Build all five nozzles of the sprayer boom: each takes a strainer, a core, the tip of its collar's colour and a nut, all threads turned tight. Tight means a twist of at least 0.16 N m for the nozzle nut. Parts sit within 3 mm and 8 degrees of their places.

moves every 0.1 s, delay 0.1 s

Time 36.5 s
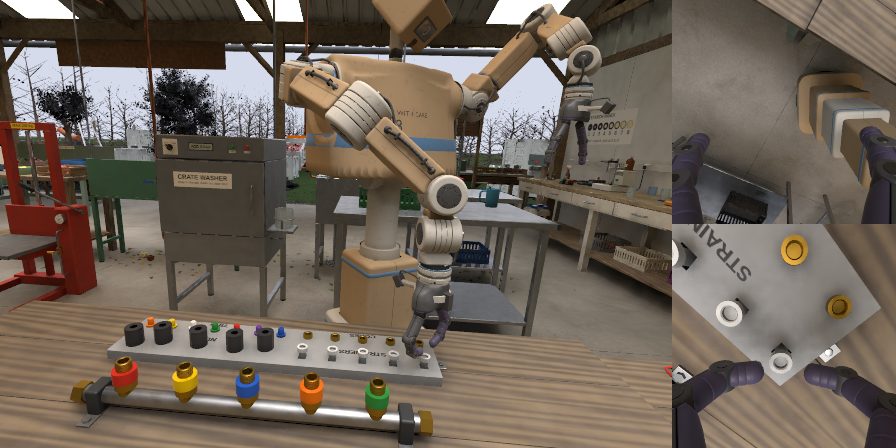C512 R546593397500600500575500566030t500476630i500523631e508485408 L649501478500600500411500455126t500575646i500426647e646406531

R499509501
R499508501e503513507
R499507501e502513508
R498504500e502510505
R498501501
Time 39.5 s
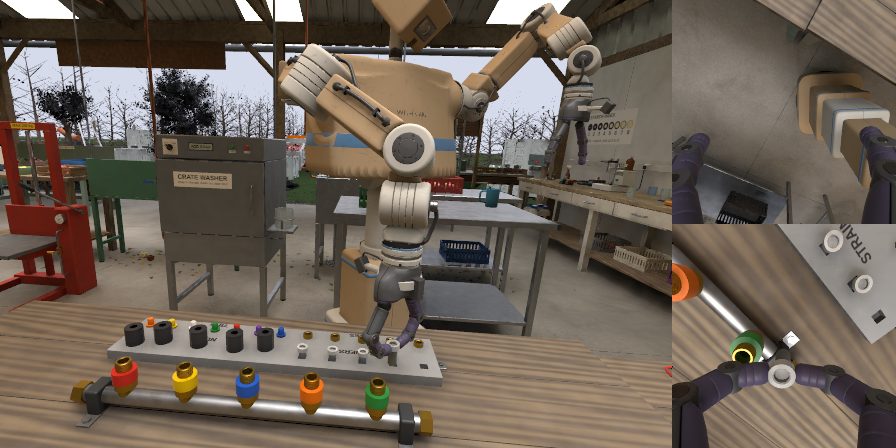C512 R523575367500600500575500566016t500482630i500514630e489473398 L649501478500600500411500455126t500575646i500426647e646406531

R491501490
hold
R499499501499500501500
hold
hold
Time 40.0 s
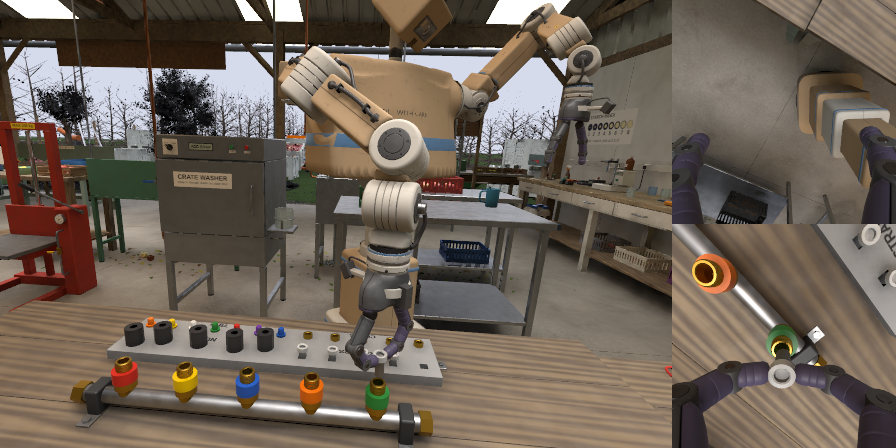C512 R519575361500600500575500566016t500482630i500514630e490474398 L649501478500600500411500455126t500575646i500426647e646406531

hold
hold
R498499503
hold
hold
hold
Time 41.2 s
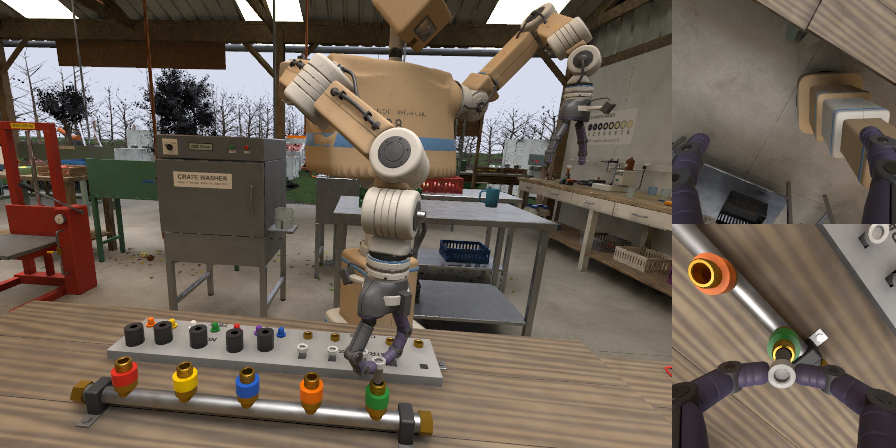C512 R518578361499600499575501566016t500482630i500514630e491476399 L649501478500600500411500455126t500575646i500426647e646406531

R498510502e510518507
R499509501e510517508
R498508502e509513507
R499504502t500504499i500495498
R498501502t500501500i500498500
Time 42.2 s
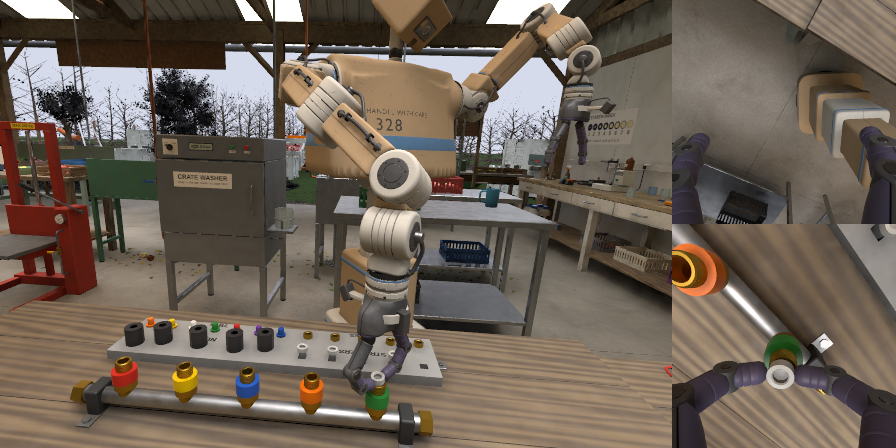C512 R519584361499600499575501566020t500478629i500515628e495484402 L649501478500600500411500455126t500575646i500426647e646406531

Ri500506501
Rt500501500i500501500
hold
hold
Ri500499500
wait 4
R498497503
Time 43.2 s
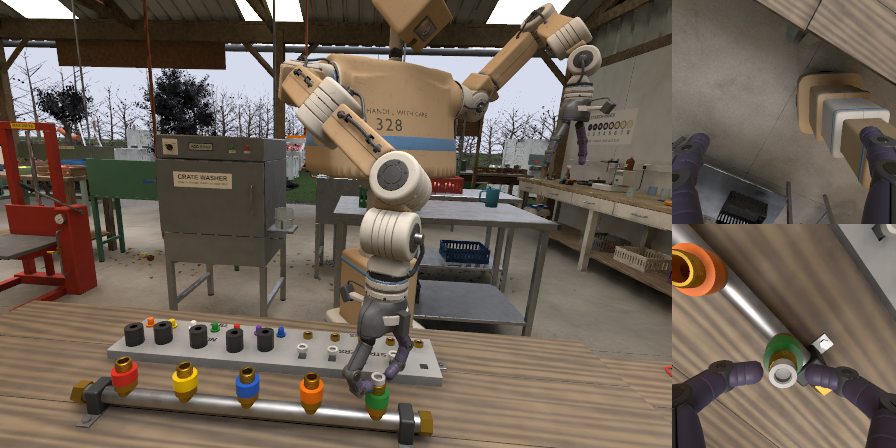C512 R519584361499600499575501566031t500476630i500524630e495484402 L649501478500600500411500455126t500575646i500426647e646406531

hold
R497498502
hold
hold
R499489504
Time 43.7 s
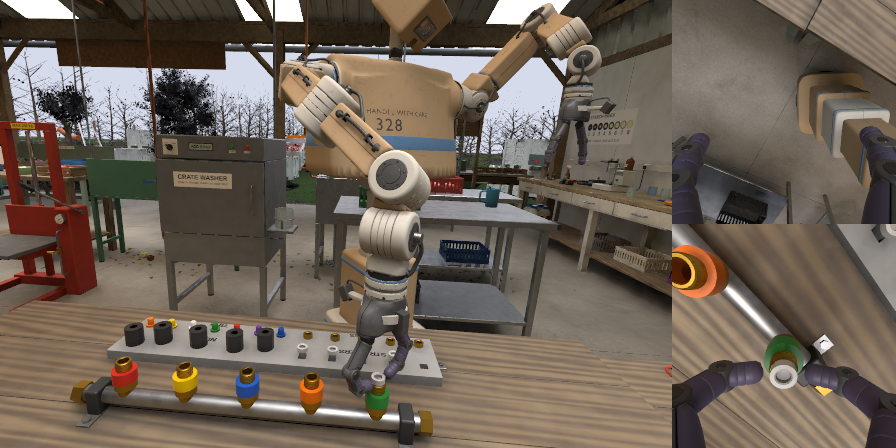C512 R518584361499600499575501566031t500476630i500524630e495484402 L649501478500600500411500455126t500575646i500426647e646406531

R500480508
R504476520501500500500
R508480533
R512491542
R513505546
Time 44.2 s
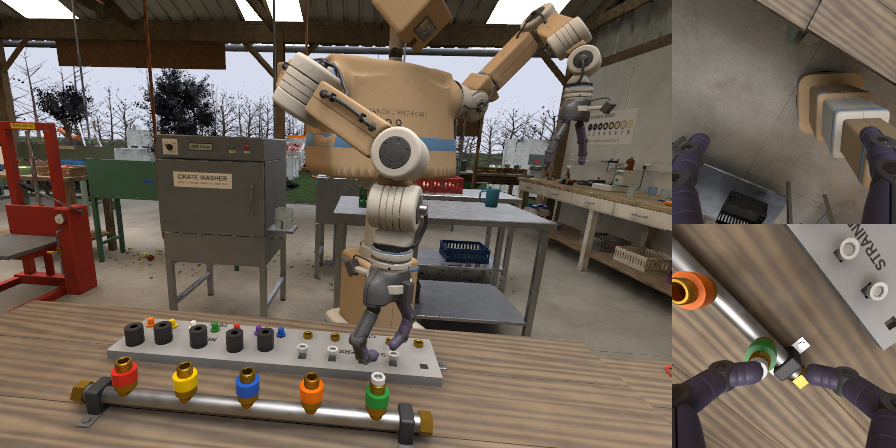C512 R521576370499600499575501566031t500476630i500524630e486476398 L648500478500600500411500455126t500575646i500426647e646406531

R513517547
R513522544
R513526541e511519508
R511526536500500499500e513518508
R507523526
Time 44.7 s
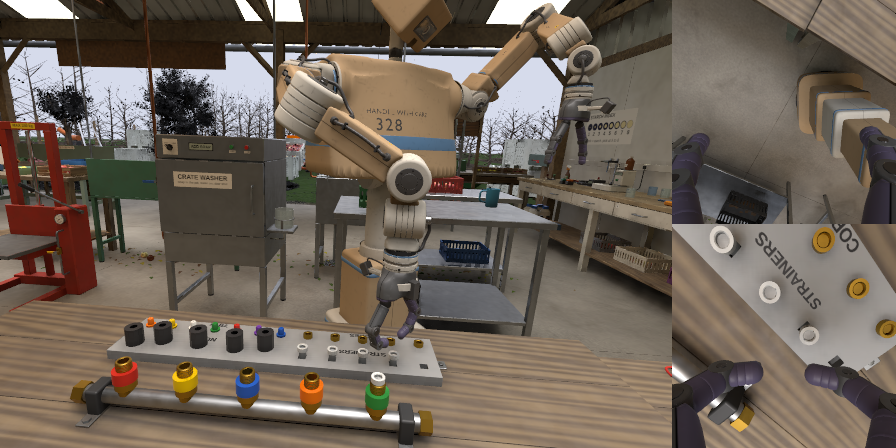C512 R529586392499600500575501566031t500476630i500524630e486482400 L649501478500600500411500455126t500575646i500426647e646406531

R503518517
R500510508
hold
R499499500
hold
R499499500
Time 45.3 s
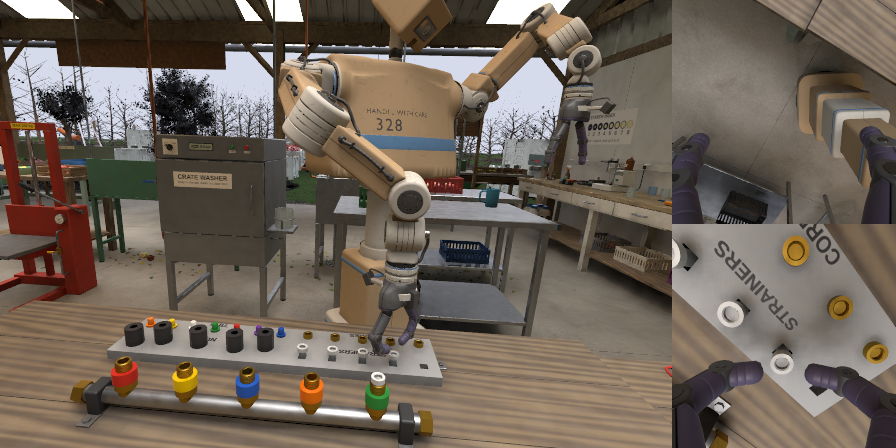C512 R531593398500600500575500566031t500476630i500524630e489488402 L649501478500600500411500455126t500575646i500426647e646406531

R499502500
R499506501
R499509501
R498510501
R498508501
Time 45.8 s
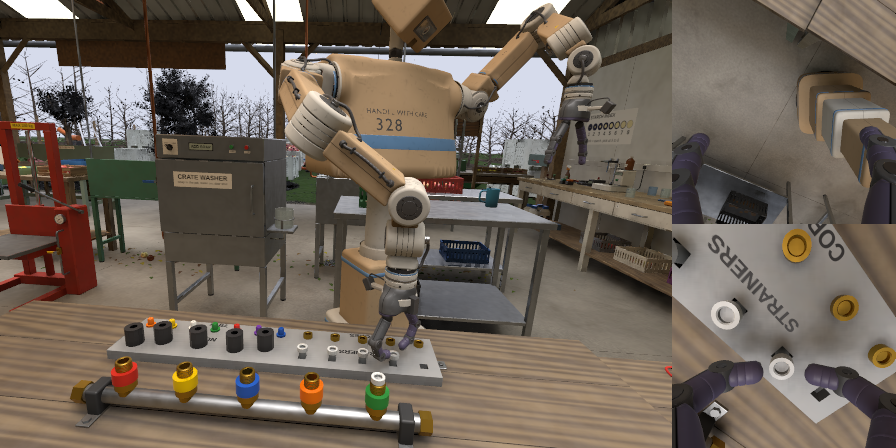C512 R531596398500600500575500566031t500476630i500524630e490489403 L649501478500600500411500455126t500575646i500426647e646406531

R499505501
R499502501
hold
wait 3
R499499499
hold
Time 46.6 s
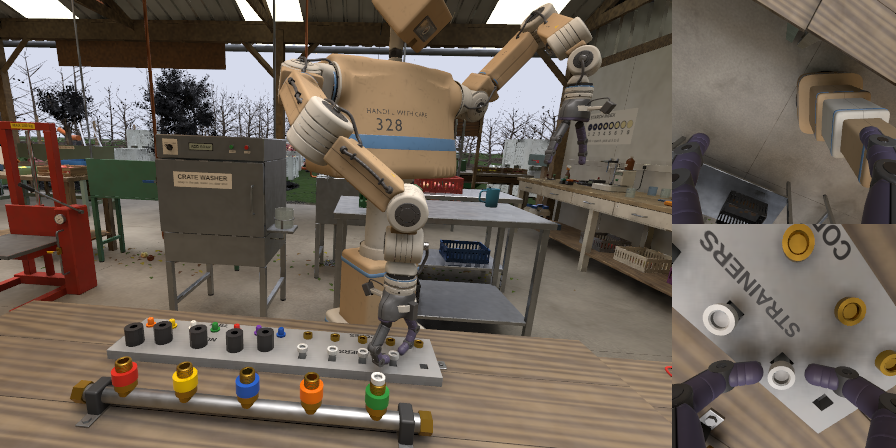C512 R531598398500600500575500566031t500476630i500524630e491491404 L649501478500600500411500455126t500575646i500426647e646406531

hold
hold
Rt500505500i500495500
hold
Ri500495500
Rt500502500i500495500
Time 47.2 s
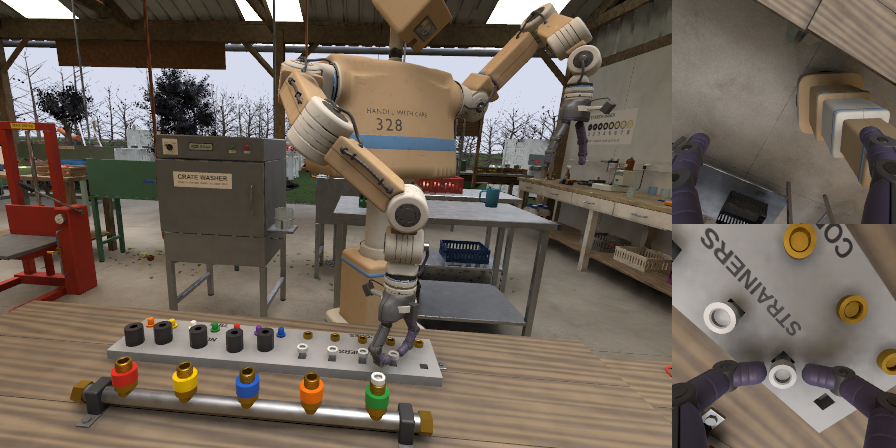C512 R531599398500600500575500566024t500479630i500521630e491491404 L649501478500600500411500455126t500575646i500426647e646406531

Rt500502500i500495500
Rt500503500i500495500
Rt500499500i500499500
Rt500501499i500497498
Rt500503497i500494496
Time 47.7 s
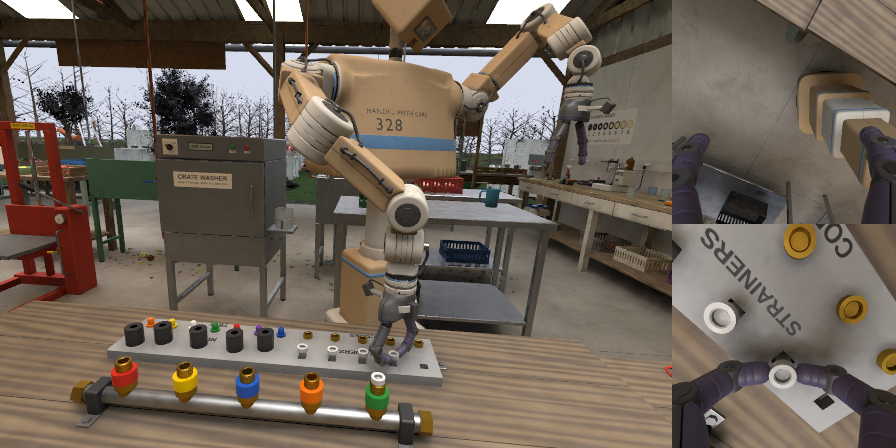C512 R531598398500600500575500566018t500481630i500516631e491491404 L649501478500600500411500455126t500575646i500426647e646406531

hold
R499496500t500505498i500493497
R499492501i500494498
R499488500
R498487500
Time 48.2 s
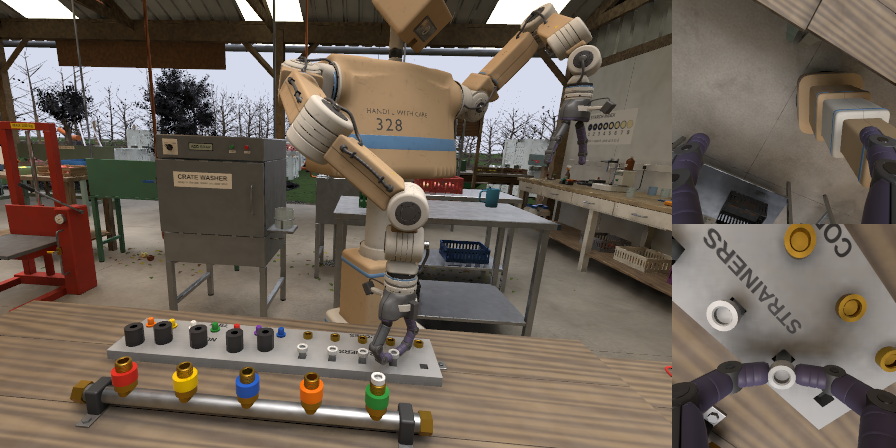C512 R531597397500600500575500566016t500482629i500515630e491490404 L649501478500600500411500455126t500575646i500426647e646406531

R494484496
R487480490
R479477481
R471475473
R465475468
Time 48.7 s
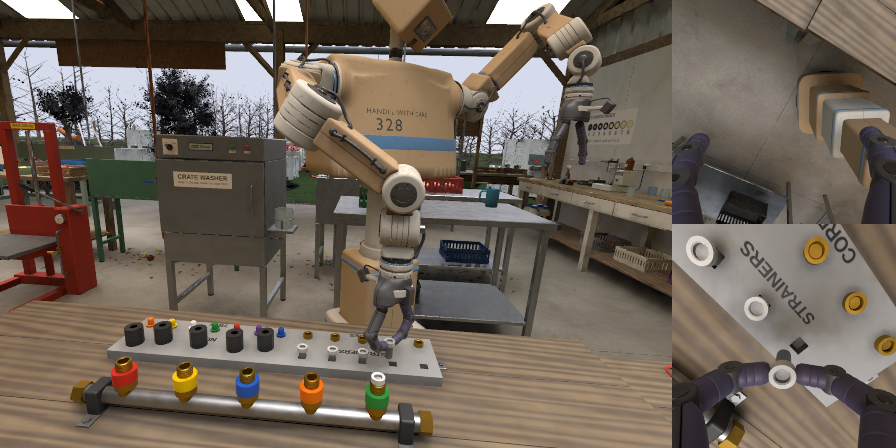C512 R526589393500600499575500566016t500482629i500515630e484484400 L649501478500600500411500455126t500575646i500426647e646406531

R463477467
R463479466e477481495
R462481465e479483497
R463483465e484486498
R463486466
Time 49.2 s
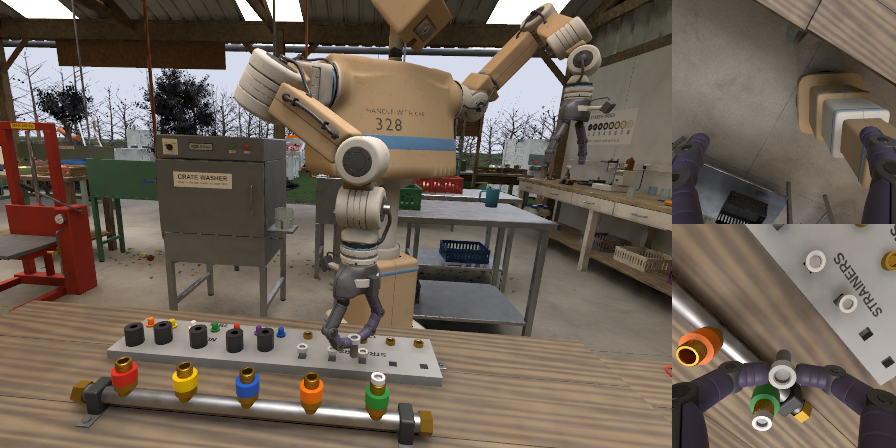C512 R508578376500600500575500566016t500482629i500515630e470474397 L648500478500600500411500455126t500575646i500426647e646406531

R469491471
R477498479
R486501488
R494501496
hold
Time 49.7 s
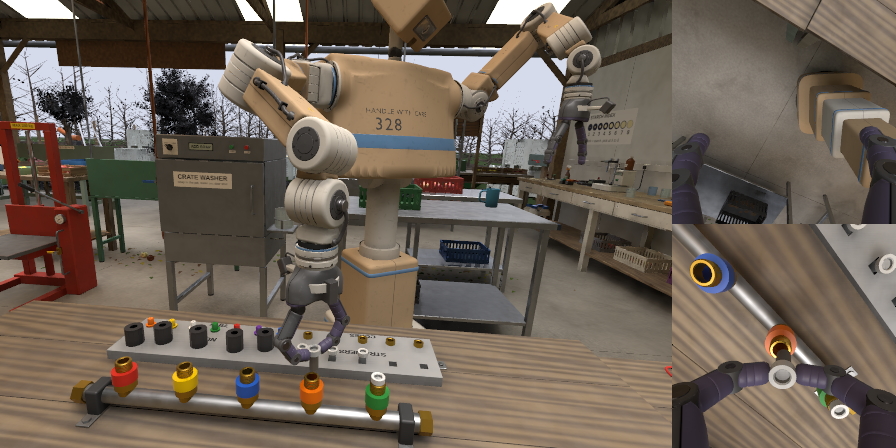C512 R494575362500600500575500566016t500482629i500515630e465472397 L648500478500600500411500455126t500575646i500426647e646406531

hold
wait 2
R500499502
R500499503
hold
hold
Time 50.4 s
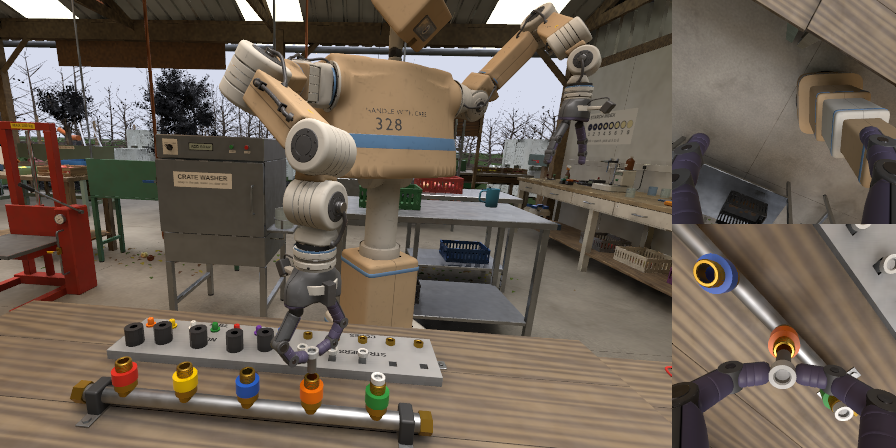C512 R493575362500600500575500566016t500482629i500515630e465472397 L648500478500600500411500455126t500575646i500426647e646406531

hold
R499500501
R499502501
R499505501
R500508501
R500509501
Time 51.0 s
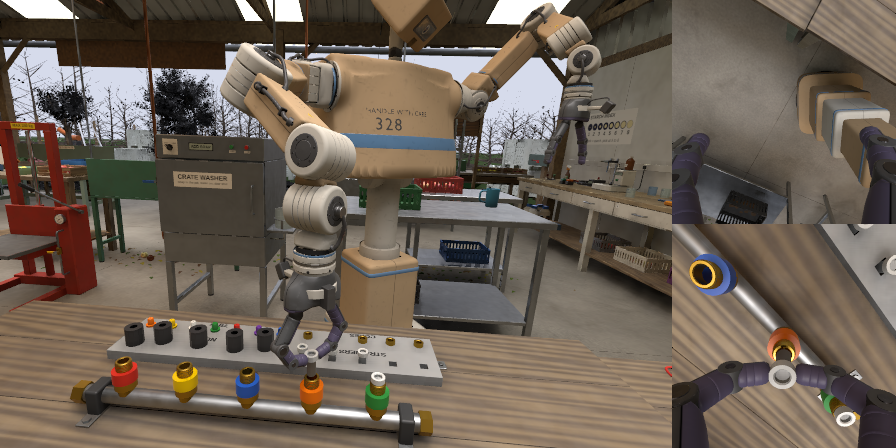C512 R493577362500600500575500566016t500482629i500515630e466473397 L648500478500600500411500455126t500575646i500426647e646406531

R500510502
R499510502
R499509501
R499507501
R500504501t500503499i500495498
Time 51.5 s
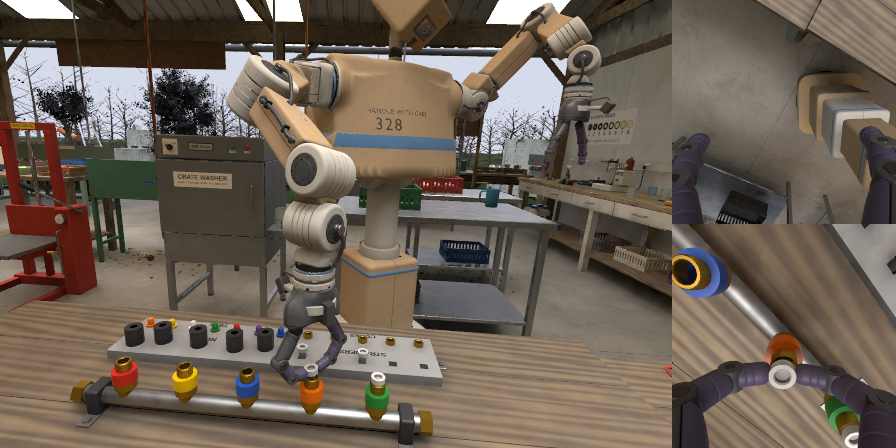C512 R493583362500600500575500566016t500482629i500515630e468478398 L648500478500600500411500455126t500575646i500426647e646406531

Rt500501500i500498500
Rt500499500i500501501
Rt500497500i500504501
Rt500495499i500506501
Rt500494500i500510502
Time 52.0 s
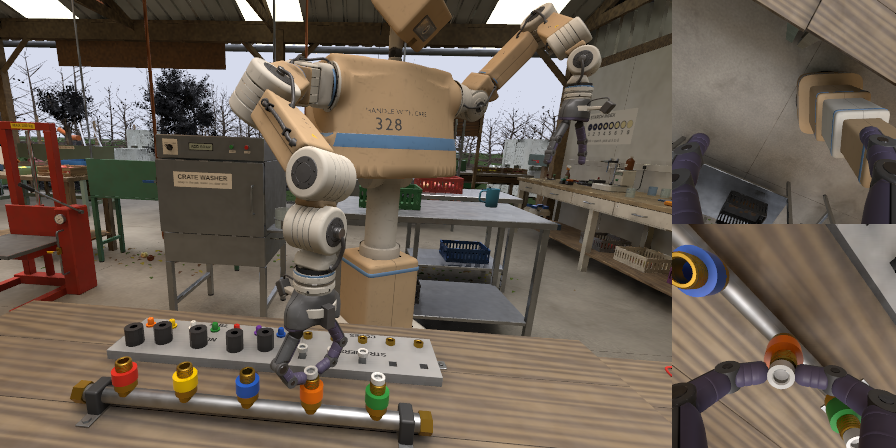C512 R493584362500600500575500566020t500480630i500516629e469479398 L648501478500600500411500455126t500575646i500426647e646406531

Rt500497500
Ri500504500
hold
hold
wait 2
R501489503
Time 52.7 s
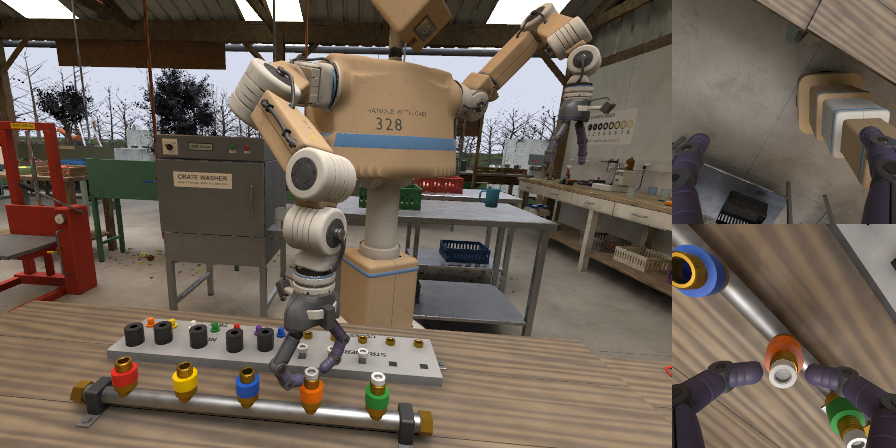C512 R493584362500600500575500566032t500476630i500524630e469479398 L648500478500600500411500455126t500575646i500426647e646406531

R503479508
R510475520
R518481533
R523493541
R525506544501500500500e508505500
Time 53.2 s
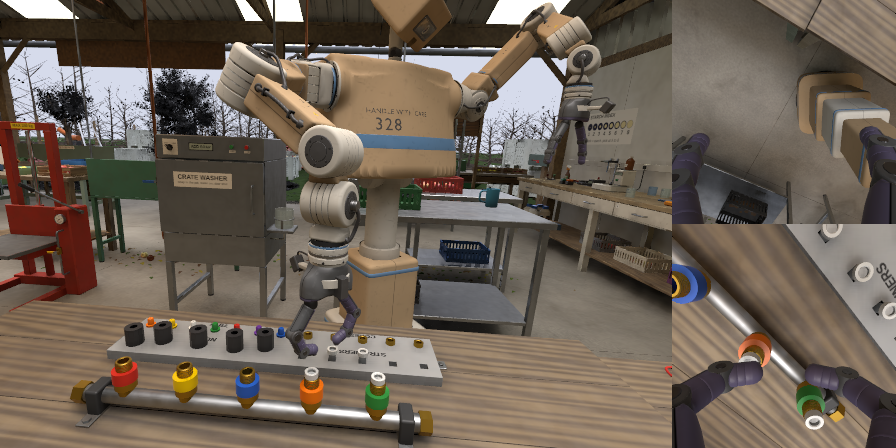C512 R499576372500600499575501566032t500476630i500524630e464473397 L648500478500600500411500455126t500575646i500426647e646406531

R525516544e517511500
R525521542
R524524539
R520526536
R514524526
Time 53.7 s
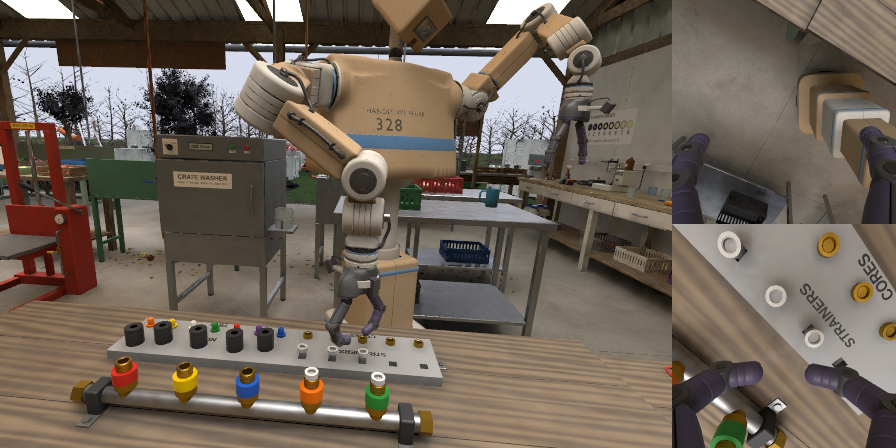C512 R513586393500600500575500566032t500476630i500524630e471479398 L649501478500600500411500455126t500575646i500426647e646406531

R509519517
R503510508
R500503503
hold
hold
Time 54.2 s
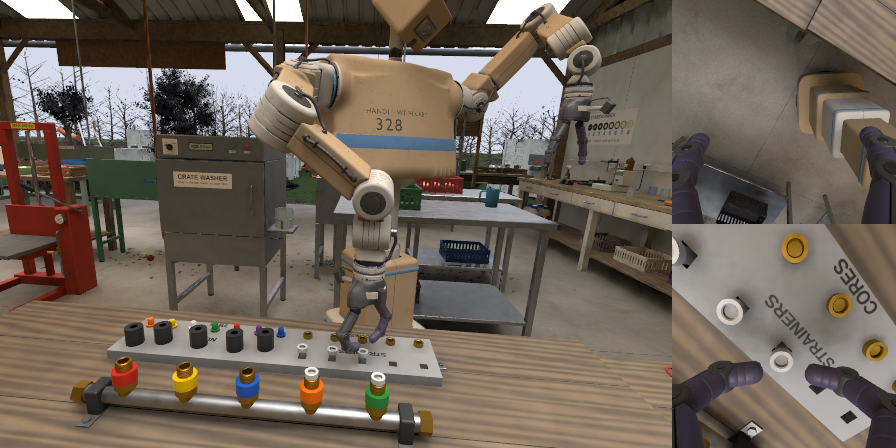C512 R516593399500600500575500566032t500476630i500524630e476486400 L649501478500600500411500455126t500575646i500426647e646406531

hold
hold
R498498500
hold
hold
R499499500
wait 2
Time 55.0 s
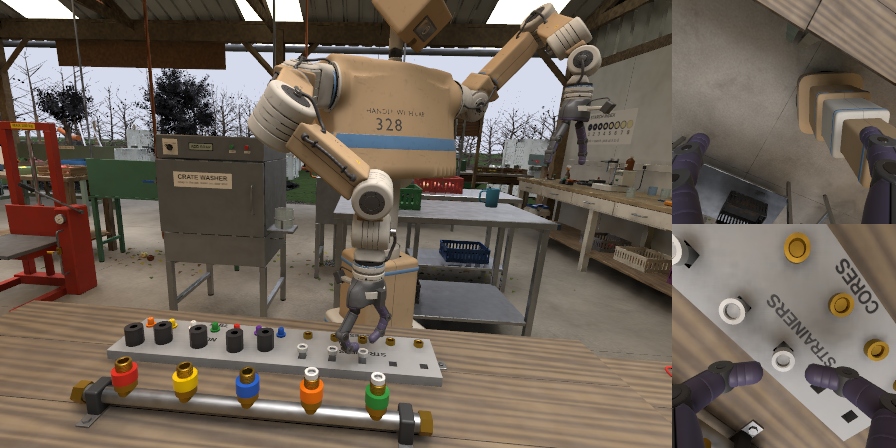C512 R516593398500600500575500566032t500476630i500524630e475486400 L649501478500600500411500455126t500575646i500426647e646406531

R499502501
R499506501
R499510501
R499511501
R500508501
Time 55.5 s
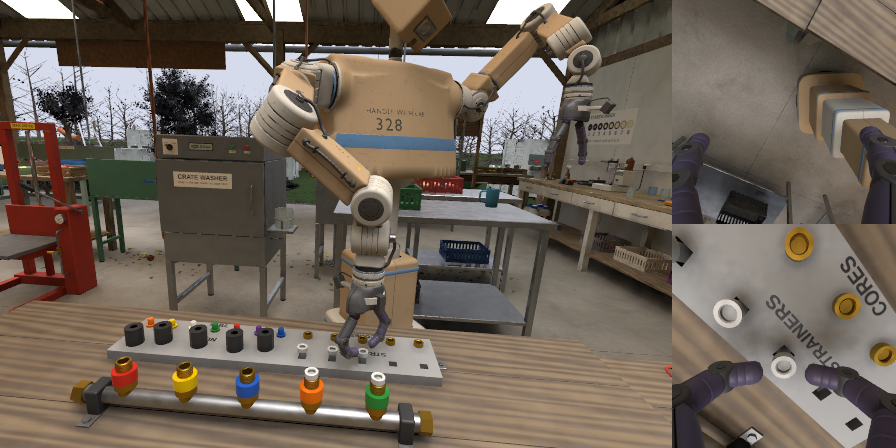C512 R516596398500600500575500566032t500476630i500524630e476488400 L649501478500600500411500455126t500575646i500426647e646406531

R499504501
R499502501
hold
hold
Rt500506500i500495500
hold
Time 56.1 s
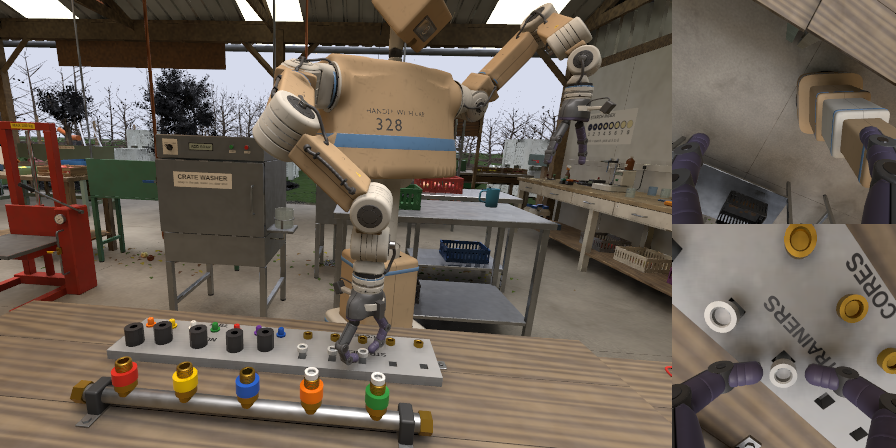C512 R516598398500600500575500566032t500476630i500524630e477490401 L649501478500600500411500455126t500575646i500426647e646406531

Rt500505500
Ri500495500
Rt500502500i500495500
Rt500502500
Rt500499500i500499500
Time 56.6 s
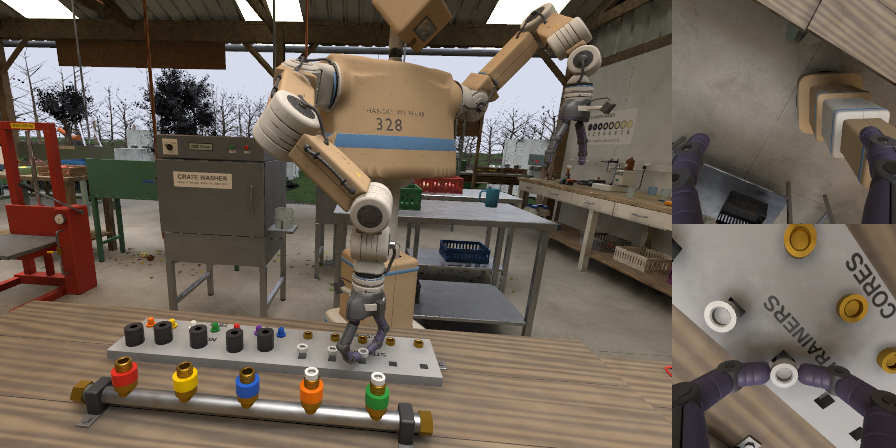C512 R516598398500600500575500566018t500482630i500517630e477490401 L649501478500600500411500455126t500575646i500426647e646406531

Rt500500499i500497498
Rt500503498i500494497
hold
R499498501t500505498i500494498
R499494501
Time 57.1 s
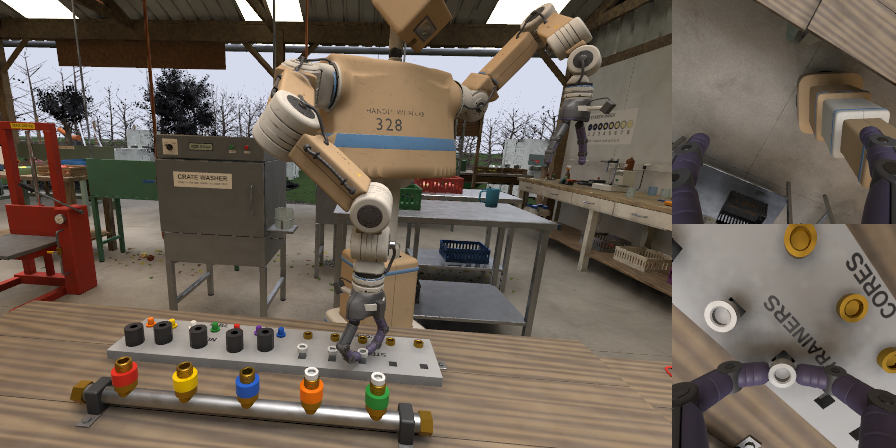C512 R516598398500600500575500566016t500482629i500515630e477490401 L649501478500600500411500455126t500575646i500426647e646406531

R499489501i500494498
R498486500i500493497
R495484498
R487480491
R476478484
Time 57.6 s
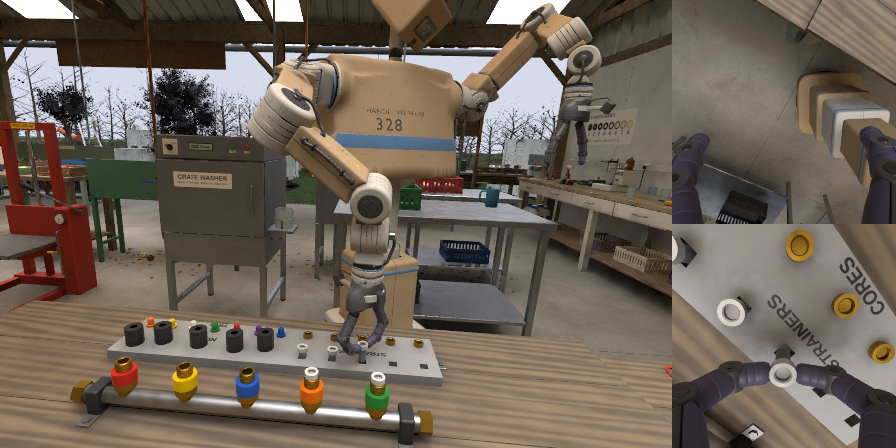C512 R515592398500600500575500566016t500483629i500515630e473485399 L649501478500600500411500455126t500575646i500426647e646406531

R467476476e471478495
R459475471e467477497
R456477469e467479500
R457480469e471482502
R455481468e474483503
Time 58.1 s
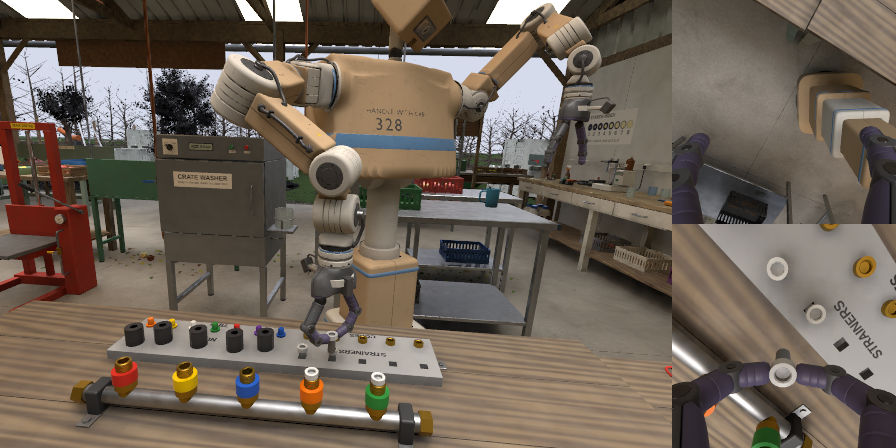C512 R496581384500600500575500566016t500483629i500515630e456474399 L648500478500600500411500455126t500575646i500426647e646406531

R456483469
R456484468
R458488470
R466495476
R477500484
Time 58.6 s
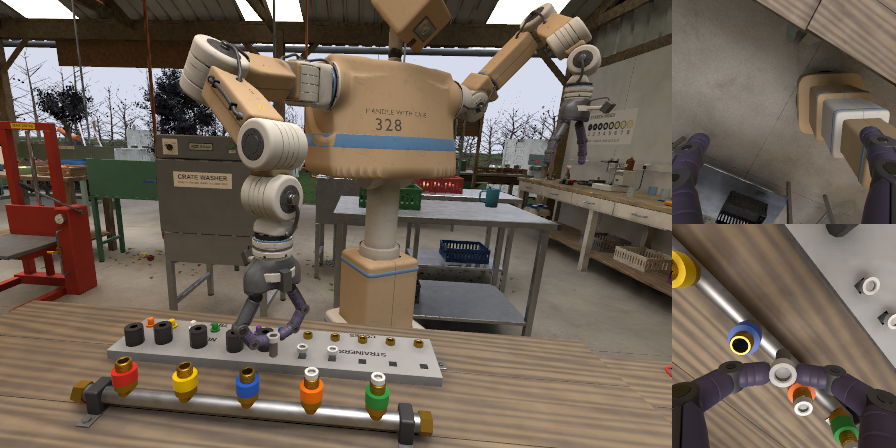C512 R475574369500600500575499566016t500483629i500515630e447470401 L648500478500600500411500455126t500575646i500426647e646406531

R488501493
hold
hold
hold
hold
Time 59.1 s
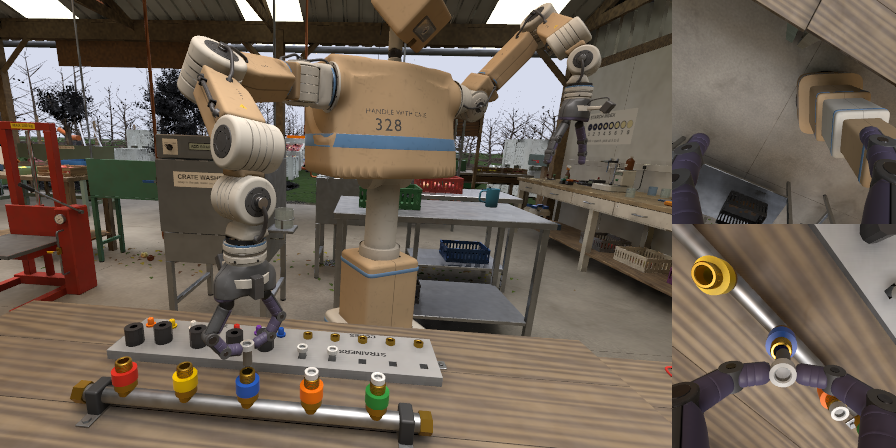C512 R469575365500600500575500566016t500483629i500515630e446470401 L648500478500600500411500455126t500575646i500426647e646406531

R501499501
R502499502
hold
hold
hold
R499499500
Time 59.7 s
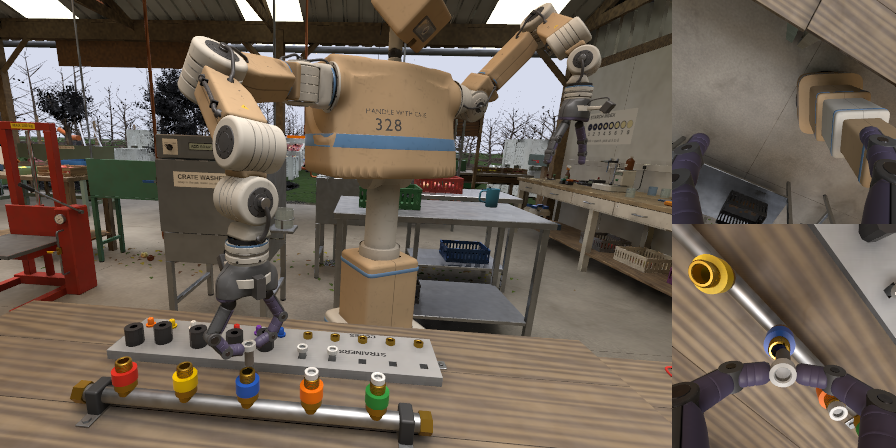C512 R469575365500600500575500566016t500483629i500515630e447470401 L648500478500600500411500455126t500575646i500426647e646406531

R498501499
R498505499
R499508500
R500510501
R500510502
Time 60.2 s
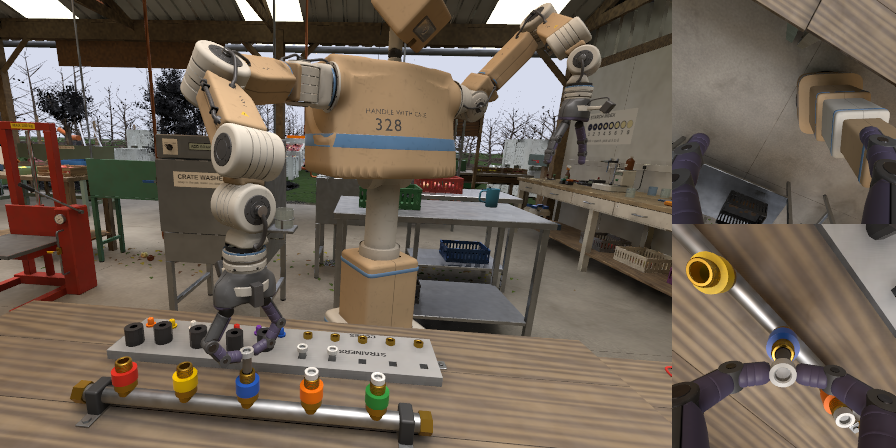C512 R469578364500600500575500566016t500483629i500515630e448472401 L648500478500600500411500455126t500575646i500426647e646406531

R500510502
R500509501
R500507501
R500504501t500503499i500495498
R500501502t500501499i500498499
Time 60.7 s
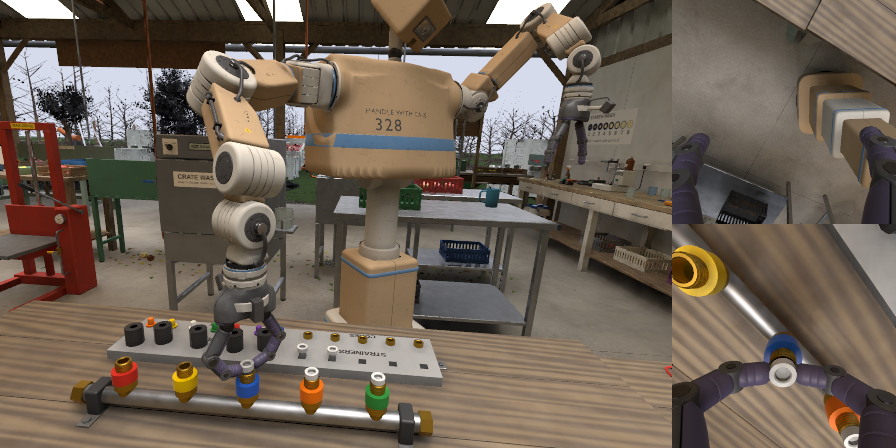C512 R469583364500600500575500566016t500483629i500515630e450476401 L648500478500600500411500455126t500575646i500426647e646406531

Rt500499500i500501500
Rt500497500i500503500
Rt500495501i500505500
Rt500493500i500507500
Rt500496500
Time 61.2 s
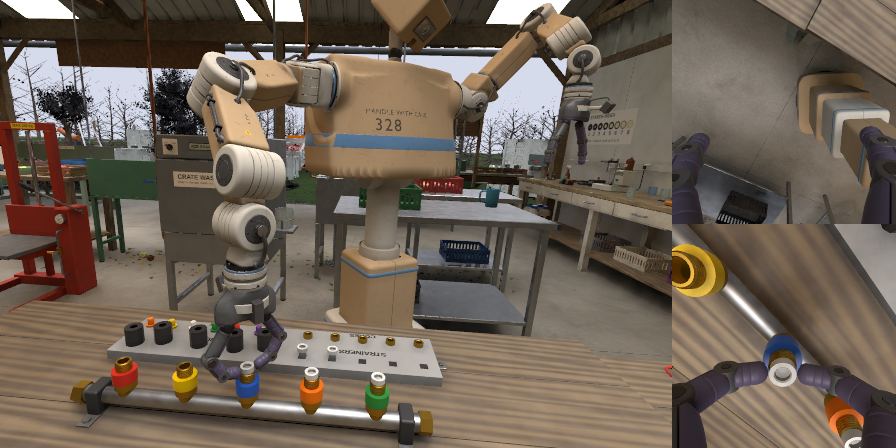C512 R469584364500600500575500566024t500478630i500519630e450476401 L648500478500600500411500455126t500575646i500426647e646406531

Rt500499500
Ri500501500
hold
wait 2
R502487503
R506477508
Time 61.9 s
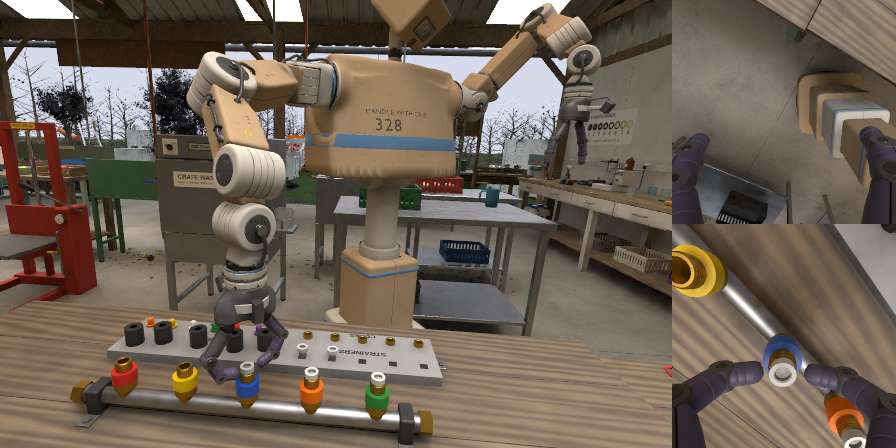C512 R469583364500600500575500566031t500476630i500523630e450476401 L648500478500600500411500455126t500575646i500426647e646406531

R517476520
R528482533e494487501
R534494540e502496499
R536507542e513506496
R536516542e520514495
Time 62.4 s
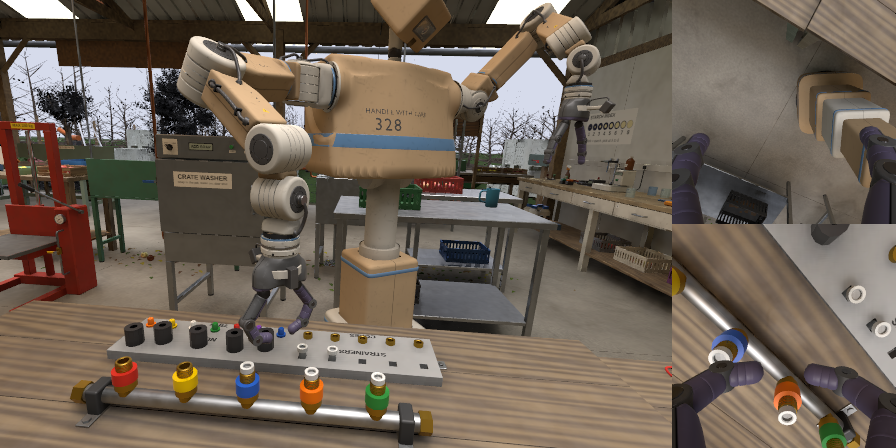C512 R481576378500600500575500566031t500476630i500523630e446470402 L648500478500600500411500455126t500575646i500426647e646406531

R535521541e523519496
R534525540e527522497
R530526535e529522498
R522524527
R514520518
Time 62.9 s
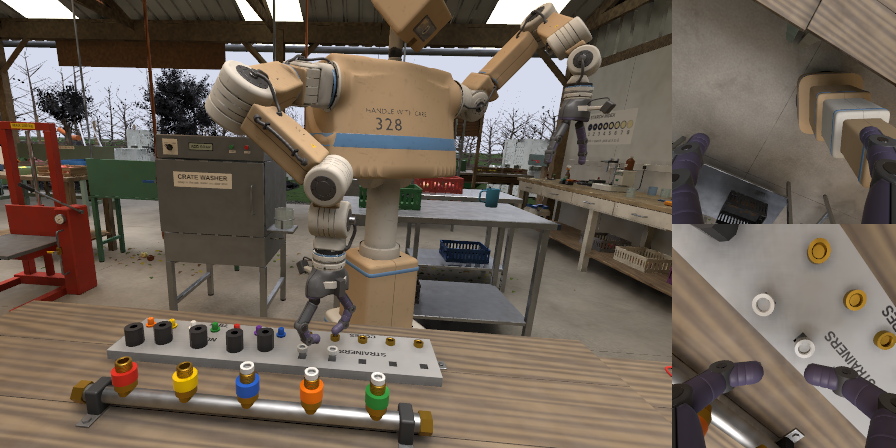C512 R499589397500600500575500566031t500476630i500523630e458479400 L648501478500600500411500455126t500575646i500426647e646406531

R506511509
hold
hold
hold
hold
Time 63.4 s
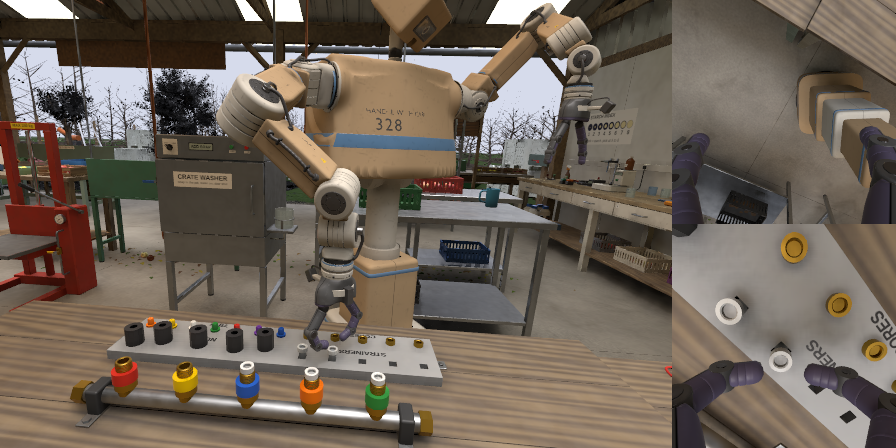C512 R501593400500600500575500566031t500476630i500523630e462484400 L648500478500600500411500455126t500575646i500426647e646406531

hold
R498499500
R498499499
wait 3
R500502501
R500506502
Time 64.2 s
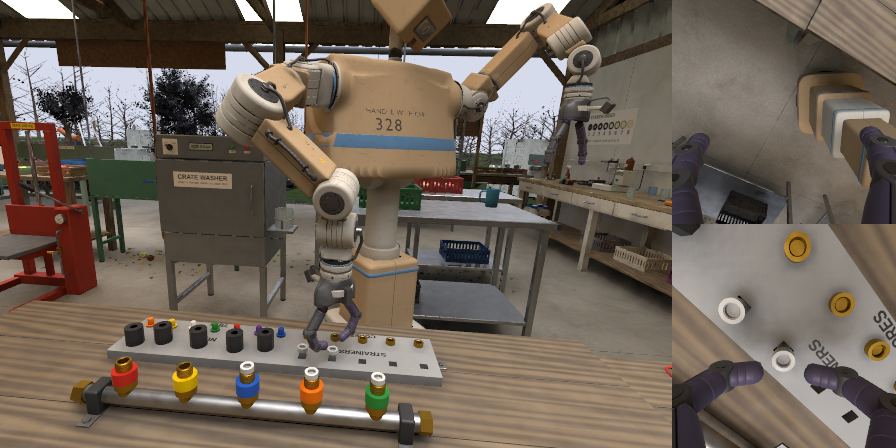C512 R501593399500600500575500566031t500476630i500523630e462484400 L648500478500600500411500455126t500575646i500426647e646406531

R499509502
R499510501
R499509501
R499505501
hold
